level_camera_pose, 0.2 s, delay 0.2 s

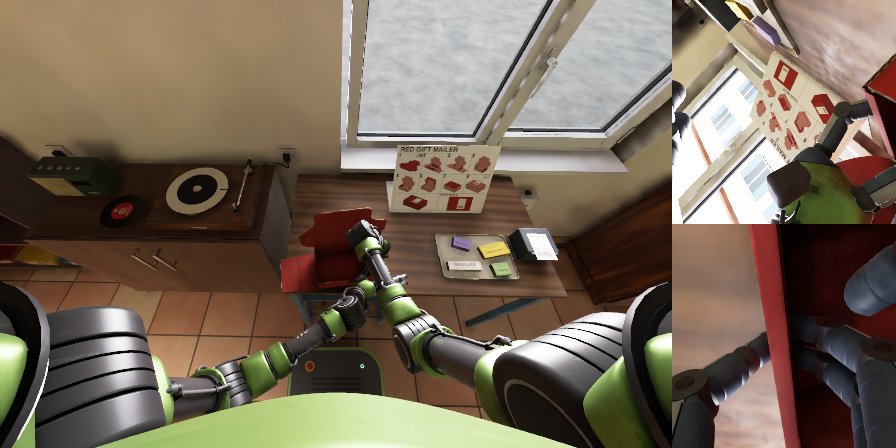R 149 907 395, 0 100 0, -99 0 -14, 3, tips 0 -11 144, 12 10 145, -12 10 145. L 175 820 303, 80 31 52, -58 63 52, 126, tips 0 94 135, 12 -73 147, -12 -72 147. Base. Head 0 58. Camera 945, 0 85 53, 100 0 0
R537727349500600500401500486003t500500500i500500500m500500500 L544705326580531552442563552126t500500500i500500500m500500500 B500500500 E500500

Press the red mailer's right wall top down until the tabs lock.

R537727348500600501401500486000t500522488i500483491m500479489 L525701321577542548437562547126t500482510i500498499m500498499
